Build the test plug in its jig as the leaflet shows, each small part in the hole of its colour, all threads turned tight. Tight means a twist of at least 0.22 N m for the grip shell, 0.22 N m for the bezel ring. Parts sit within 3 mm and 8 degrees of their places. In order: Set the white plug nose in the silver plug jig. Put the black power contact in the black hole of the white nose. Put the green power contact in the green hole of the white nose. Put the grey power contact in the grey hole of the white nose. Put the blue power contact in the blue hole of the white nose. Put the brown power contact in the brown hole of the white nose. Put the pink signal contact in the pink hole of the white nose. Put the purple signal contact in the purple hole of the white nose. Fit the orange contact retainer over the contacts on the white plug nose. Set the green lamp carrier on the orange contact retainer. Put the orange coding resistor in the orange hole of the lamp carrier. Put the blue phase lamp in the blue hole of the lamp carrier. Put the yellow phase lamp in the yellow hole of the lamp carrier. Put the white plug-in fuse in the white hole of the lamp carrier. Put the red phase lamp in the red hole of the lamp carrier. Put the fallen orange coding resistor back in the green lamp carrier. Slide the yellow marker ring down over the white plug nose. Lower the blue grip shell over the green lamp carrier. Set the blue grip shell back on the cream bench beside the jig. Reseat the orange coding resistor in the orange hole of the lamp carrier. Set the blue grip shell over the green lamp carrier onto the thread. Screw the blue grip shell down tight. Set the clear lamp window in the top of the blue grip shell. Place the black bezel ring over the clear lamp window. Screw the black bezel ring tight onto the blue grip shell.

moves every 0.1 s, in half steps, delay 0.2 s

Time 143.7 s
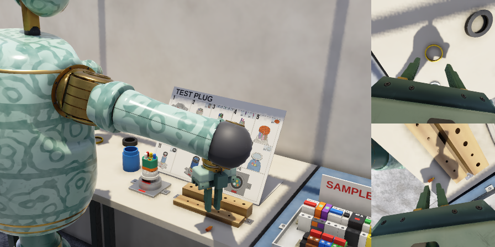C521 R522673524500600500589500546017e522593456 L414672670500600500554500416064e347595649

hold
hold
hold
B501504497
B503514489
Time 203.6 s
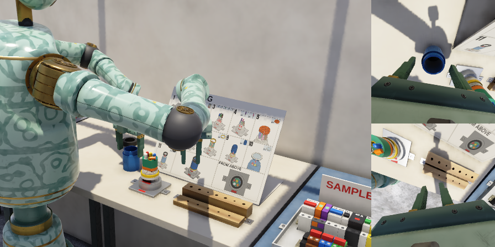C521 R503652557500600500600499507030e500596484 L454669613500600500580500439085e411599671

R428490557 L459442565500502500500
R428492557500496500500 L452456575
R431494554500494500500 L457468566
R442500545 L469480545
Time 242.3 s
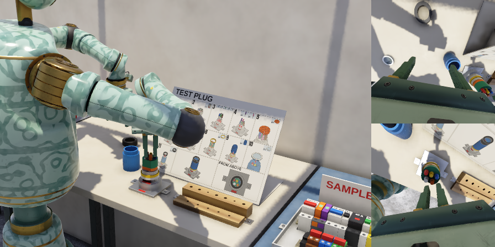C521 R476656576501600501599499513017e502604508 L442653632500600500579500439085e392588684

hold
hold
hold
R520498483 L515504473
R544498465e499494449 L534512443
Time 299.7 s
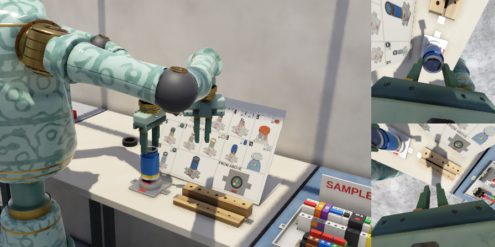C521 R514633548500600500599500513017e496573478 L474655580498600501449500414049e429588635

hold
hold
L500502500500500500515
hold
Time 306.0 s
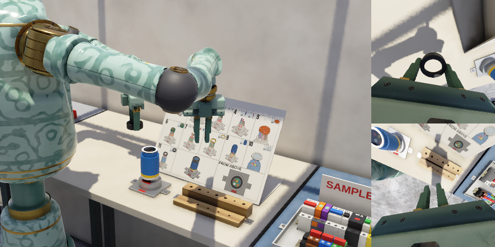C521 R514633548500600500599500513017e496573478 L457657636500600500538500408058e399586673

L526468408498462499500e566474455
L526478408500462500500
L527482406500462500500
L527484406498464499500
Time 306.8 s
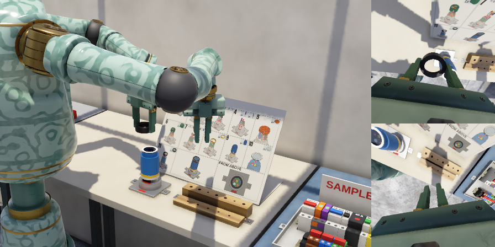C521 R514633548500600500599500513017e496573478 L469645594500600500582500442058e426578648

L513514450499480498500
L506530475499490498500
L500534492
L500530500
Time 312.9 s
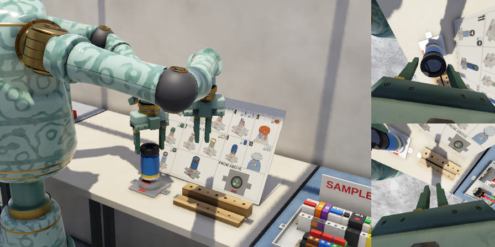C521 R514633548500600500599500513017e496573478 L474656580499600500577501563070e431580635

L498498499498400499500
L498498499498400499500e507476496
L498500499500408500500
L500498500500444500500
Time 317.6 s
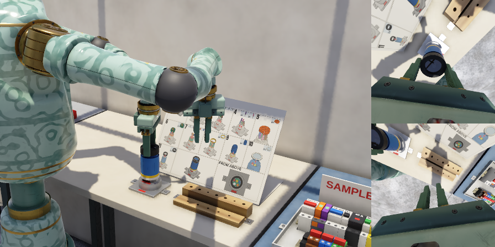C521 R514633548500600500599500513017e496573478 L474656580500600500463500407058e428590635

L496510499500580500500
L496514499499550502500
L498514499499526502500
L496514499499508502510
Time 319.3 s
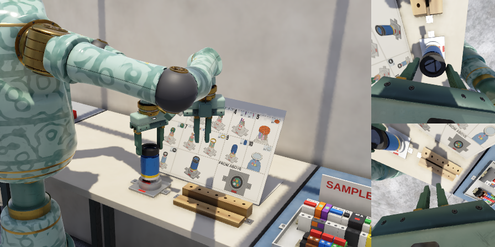C521 R514633548500600500599500513017e496573478 L474656580500600499432499427067e427591635

L498498499501400498500e505484504
L498500499500400500500
L500500500500400500500
L500500500500400500500
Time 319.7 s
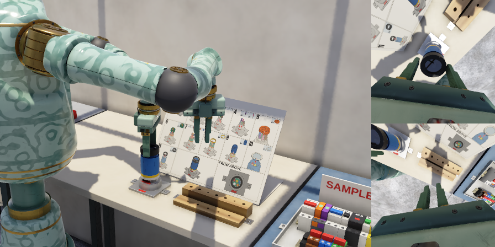C521 R514633548500600500599500513017e496573478 L473656580500600499502499400067e428588636

L500498500500402500500
L500498500500402500500
L500500500500400500500
L498500499500402500500
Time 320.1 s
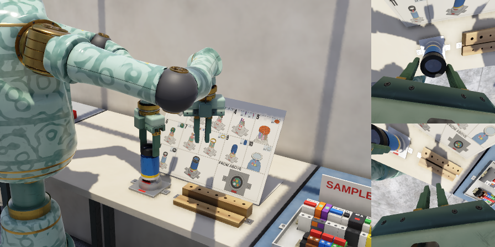C521 R514633548500600500599500513017e496573478 L474656580500600499571500430067e429586636

L498500499500400500500e507480498
L500498500500400500500
L500498500500402500500
L500498500500402500500
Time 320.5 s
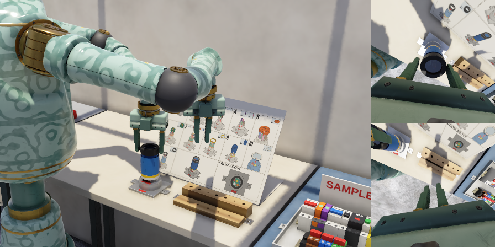C521 R514633548500600500599500513017e496573478 L474656580500600499600500499067e430582636

L498500499500400500500
L500500500500400500500
L500500500500402500500
L500498500500400500500
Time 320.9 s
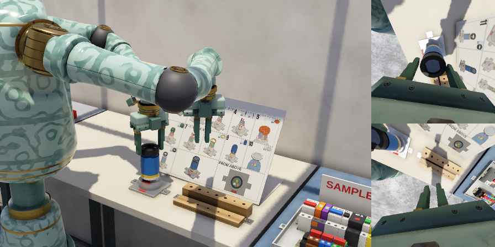C521 R514633548500600500599500513017e496573478 L474656580500600500573500569067e431579635

L500498500500400500500
L498498499498408499500e508478494
L498500499500444500500
L500500500500482500500
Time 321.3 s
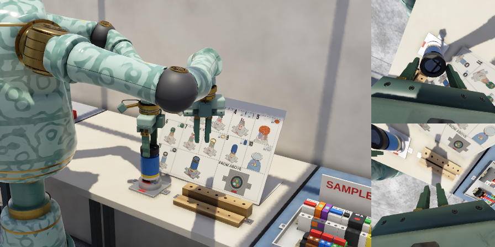C521 R514633548500600500599500513017e496573478 L474656580500600500505500600067e433575634

hold
L499498502500500500497
L498498499500500500496
hold
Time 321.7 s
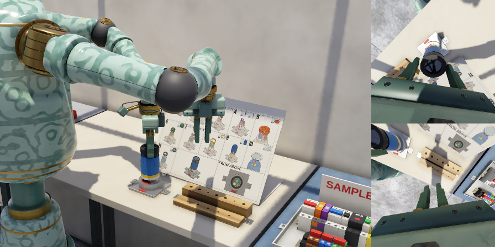C521 R514633548500600500599500513017e496573478 L474656580500600500489500599067e433574634

L500500500500500500497
hold
L498500499500500500497
L498498499
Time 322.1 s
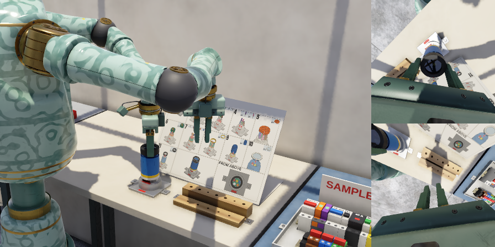C521 R514633548500600500599500513017e496573478 L474656580500600500489500599060e433574634

hold
hold
hold
L498502499500516500490
L498506499500538500490
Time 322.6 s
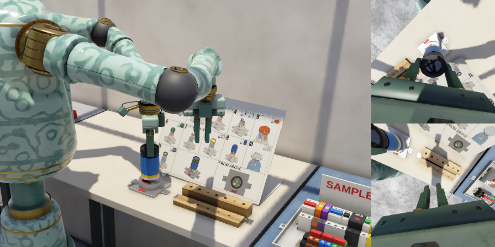C521 R514633548500600500599500513017e496573478 L474656580500600500489500599058e433574634

L498506499500568500490
L498506501500594500500
L498506501500604500500
L498506501500606500500
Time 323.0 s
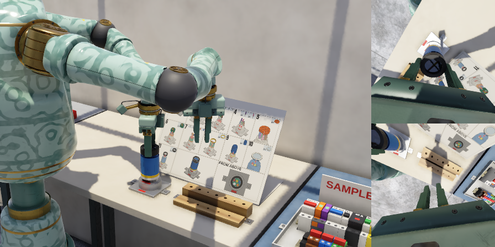C521 R514633548500600500599500513017e496573478 L474656580500600500527500596058e432577635

L498506501500606500500
L498506501500606500500
L498506501502608501500
L498506501502608501500
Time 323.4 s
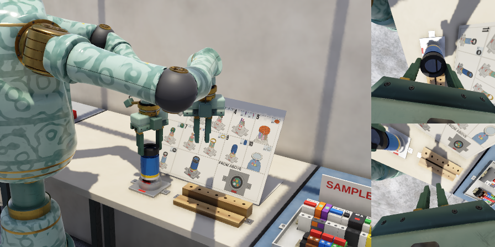C521 R514633548500600500599500513017e496573478 L474656580500600499588500547058e431581636

L499506502500606500500
L499506502500608500500
L498506501502606501500
L499506502502608501500
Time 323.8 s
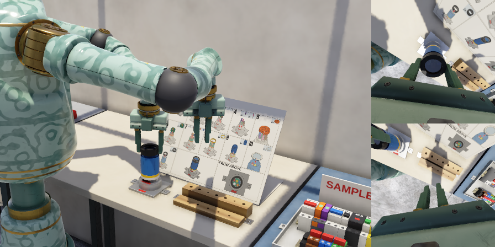C521 R514633548500600500599500513017e496573478 L474656580500600499595500468058e430584636

L499506502500608500500
L499506502500606500500
L499506502500606500500
L499506502500608500500
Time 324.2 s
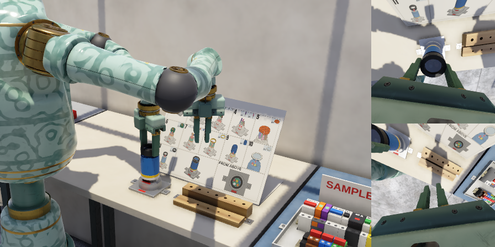C521 R514633548500600500599500513017e496573478 L474656580500600499542499409058e428587636

L500506500500606500500
L498506499500608500500
L498506499500608500500
L498508499500602500500
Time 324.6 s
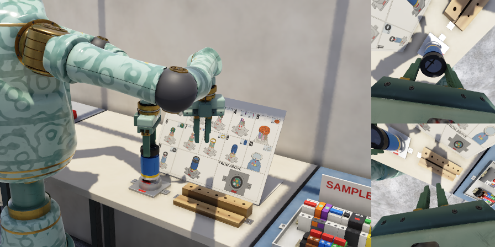C521 R514633548500600500599500513017e496573478 L474656580500600499463499407058e427590636

L498510499500576500500
L498514499500550500500
L498514499500526500500
L498514499500510500510
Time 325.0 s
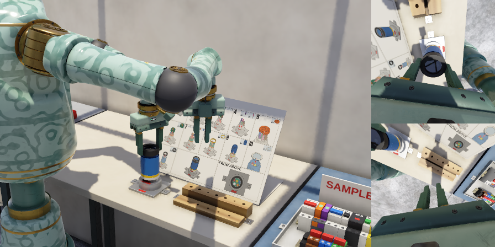C521 R514633548500600500599500513017e496573478 L474656580500600499414500449058e427592635

L498514499500502500509
hold
hold
L498498499500500500500
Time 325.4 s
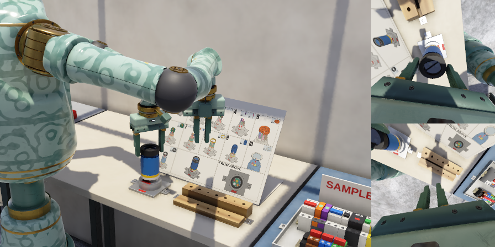C521 R514633548500600500599500513017e496573478 L474658580500600499410499456067e426593635

hold
hold
hold
L498492499500484500500
L498484499500462500500
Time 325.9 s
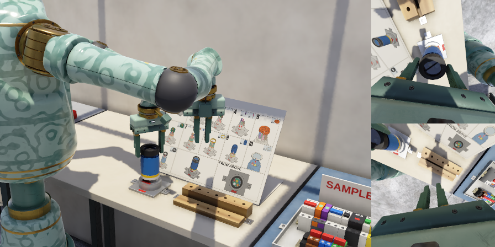C521 R514633548500600500599500513017e496573478 L474658580500600499410499456067e426593635

L500488500500436500500
L500496500500414500500
L500500500500404500500
L500500500500400500500
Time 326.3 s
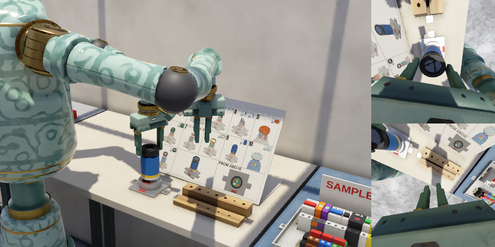C521 R514633548500600500599500513017e496573478 L474656580500600499433499426067e427591635

L500500500500400500500e508482502
L500498500501400498500
L499498502502400501500
L498500499500400500500
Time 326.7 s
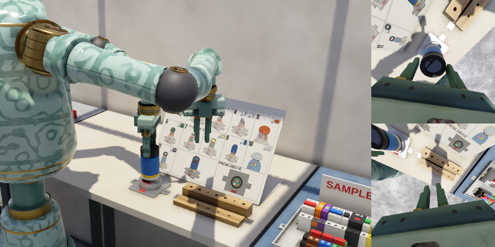C521 R514633548500600500599500513017e496573478 L474656580500600499502499400067e429587636

L498500499500402500500
L500498500500402500500
L500500500500402500500
L500500500500402500500
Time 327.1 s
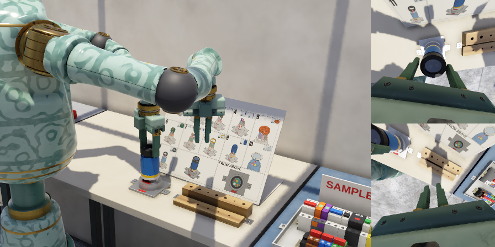C521 R514633548500600500599500513017e496573478 L474656580500600499571500429067e429585636

L498498499500400500500
L498498499500400500500
L500498500500400500500
L500500500500400500500
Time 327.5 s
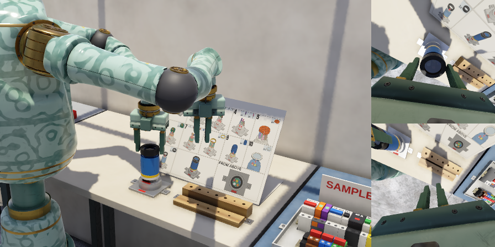C521 R514633548500600500599500513017e496573478 L474656580500600499600500497067e430582636

L498500499500402500500
L500498500500402500500
L500500500500400500500e506478495
L500500500500400500500
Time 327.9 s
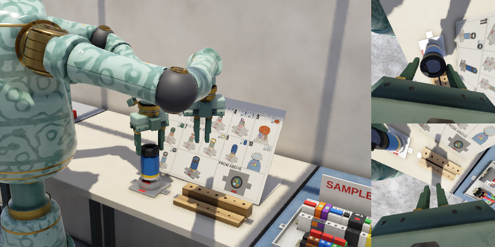C521 R514633548500600500599500513017e496573478 L474656580500600499574500567067e431579635

L500498500500402500500
L498498499500410500500
L498498499500446500500
L500500500500480500500
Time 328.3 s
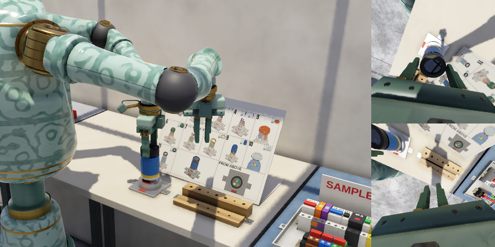C521 R514633548500600500599500513017e496573478 L474656580500600500507500600067e433575634

L500500500
L498500499498500499497
L498498499500502500496
L500498500500502500497
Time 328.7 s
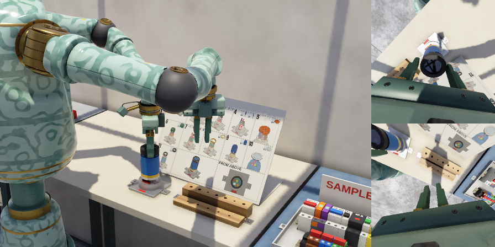C521 R514633548500600500599500513017e496573478 L474657580500600500490500600067e433574634

hold
L499500502500500500497
hold
L498500499500500500497
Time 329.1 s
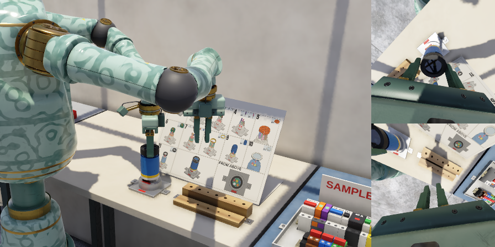C521 R514633548500600500599500513017e496573478 L474656580500600499491501600058e433574634

hold
hold
L498500499500500500496
L500500500500500500508
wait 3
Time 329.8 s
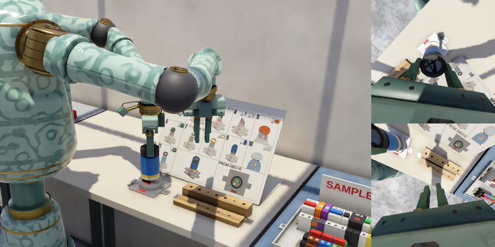C521 R514633548500600500599500513017e496573478 L474657580500600499491501600058e433574634

hold
L498504499500516500490
L498506499500536500500
L498508499500566500500
L498508499500594500500
L498508499500604500500
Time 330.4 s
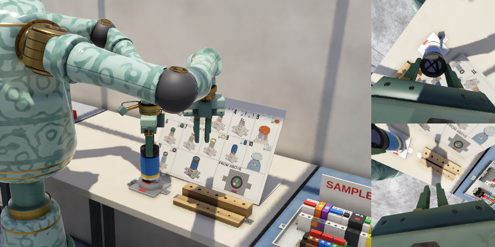C521 R514633548500600500599500513017e496573478 L474657580500600499511501599057e432576634

L498508501500606500500
L498508501500606500500
L498508501500608500500
L498508501500606500500
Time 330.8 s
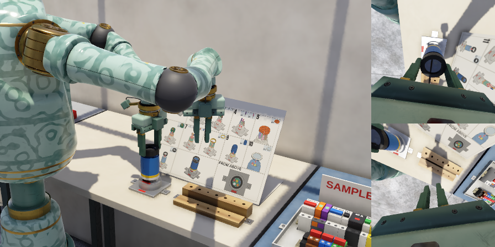C521 R514633548500600500599500513017e496573478 L474657580500600499578501563057e431580635

L499508502500606500500
L499508502500608500500
L498508501500608500500
L498508501500608500500
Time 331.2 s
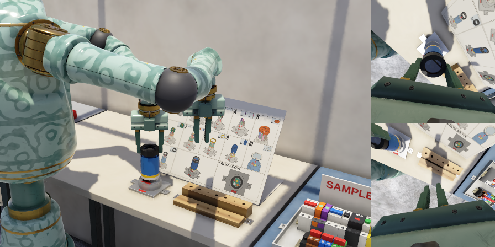C521 R514633548500600500599500513017e496573478 L474657580500600499599500487057e430584636

L499508502500606500500
L499508502500608500500
L498508501500606500500
L499508502500606500500
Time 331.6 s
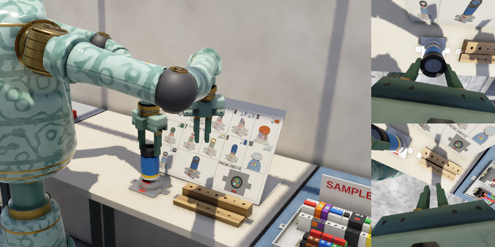C521 R514633548500600500599500513017e496573478 L474657580500600499559499419057e429587636

L500508500500606500500
L498508499500606500500
L498508499500608500500
L498508499500606500500
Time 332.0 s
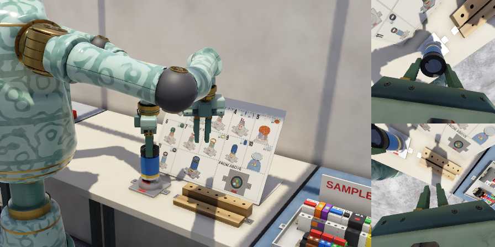C521 R514633548500600500599500513017e496573478 L474657580500600499482499402057e428590636

L498508499500602500500
L498512499500578500500
L498514499499548502500
L498514499500526500500
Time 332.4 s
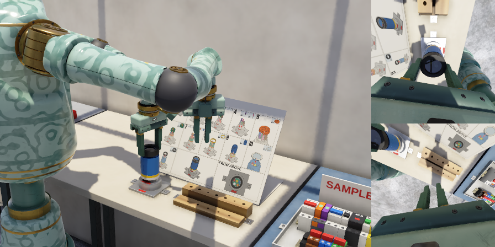C521 R514633548500600500599500513017e496573478 L474657580500600499419500441057e427592635

L498514499500508500510
hold
L498514499
hold
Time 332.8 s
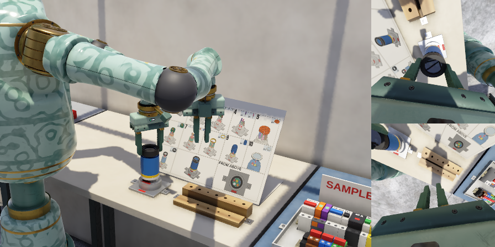C521 R514633548500600500599500513017e496573478 L474658580500600499411500455067e427593635

hold
hold
hold
hold
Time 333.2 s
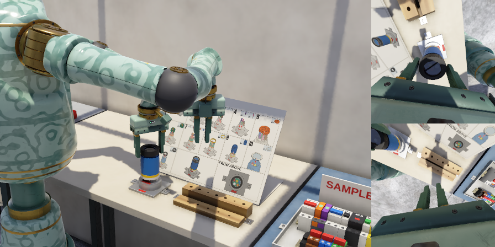C521 R514633548500600500599500513017e496573478 L474659580500600499411500455067e426593635

L500492500500484500500
L500486500500464500500
L500488500500438500500e507480504
L498496499500414500500
L498500499500404500500
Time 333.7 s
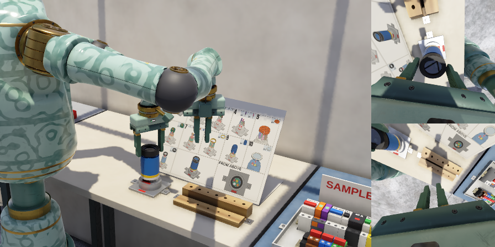C521 R514633548500600500599500513017e496573478 L474657580500600499421499438067e427591635

L500500500500404500500
L499498502500402500500
L499498502500402500500
L500500500500402500500
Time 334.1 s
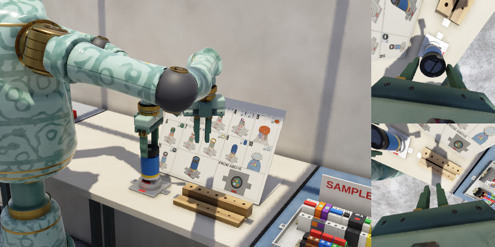C521 R514633548500600500599500513017e496573478 L474657580500600499482499402067e428588636

L498500499500402500500
L498500499500402500500
L500500500500400500500
L500500500500402500500
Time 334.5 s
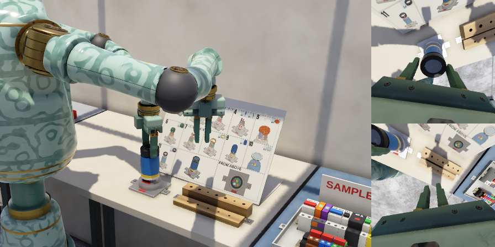C521 R514633548500600500599500513017e496573478 L474657580500600499555499416067e429586636

L500498500500402500500e509478497
L500498500500404500500
L498500499500402500500
L498500499500402500500
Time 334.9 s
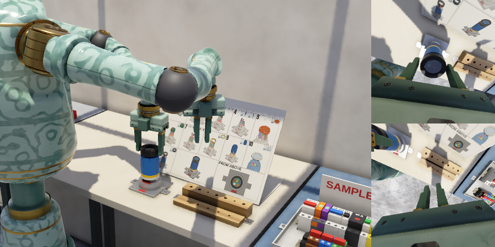C521 R514633548500600500599500513017e496573478 L474657580500600499597500477067e430582636

L499498498500402500500
L500498500500402500500
L500498500500400500500
L500500500500402500500
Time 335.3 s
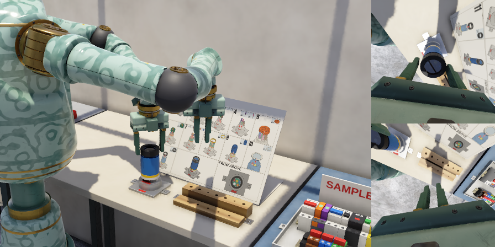C521 R514633548500600500599500513017e496573478 L474657580500600500587500550067e431579635

L500500500500402500500
L498498499498402499500
L498498499498408499500
L500498500500444500500
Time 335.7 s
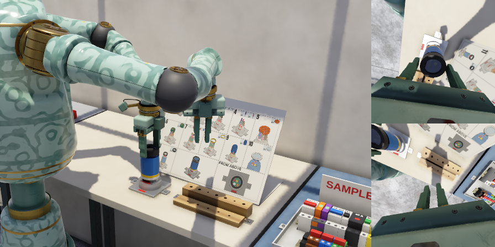C521 R514633548500600500599500513017e496573478 L474657580500600500529500596067e432576634

L500500500
L500500500500498500500
L498500499500500500497
hold
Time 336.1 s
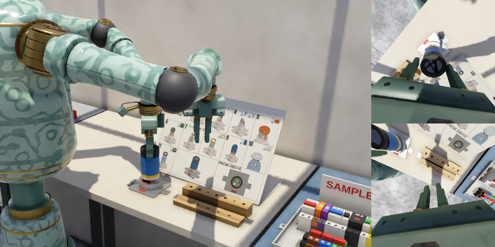C521 R514633548500600500599500513017e496573478 L474657580500600500495500600067e433575634

L498500501500500500497
hold
L500498500500500500497
hold
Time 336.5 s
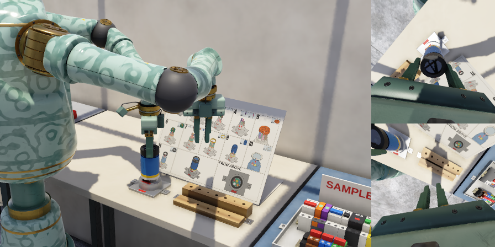C521 R514633548500600500599500513017e496573478 L474657580500600500495500600061e433575634

L500498500500500500497
hold
hold
hold
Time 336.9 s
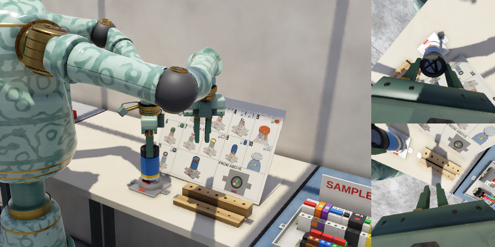C521 R514633548500600500599500513017e496573478 L474657580500600500495500600058e433575634

L498504499500516500490
L498506499500538500490
L498508499500566500490
L498508499500592500500e498514499
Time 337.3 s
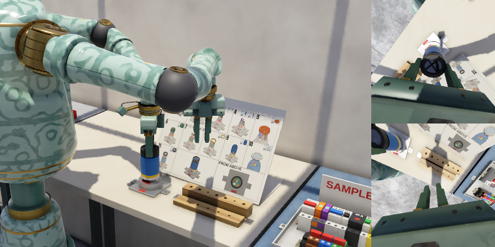C521 R514633548500600500599500513017e496573478 L474657580500600499508501600057e432575634

L498508499500604500500
L498508499500606500500
L498508499500606500500
L498508501500606500500
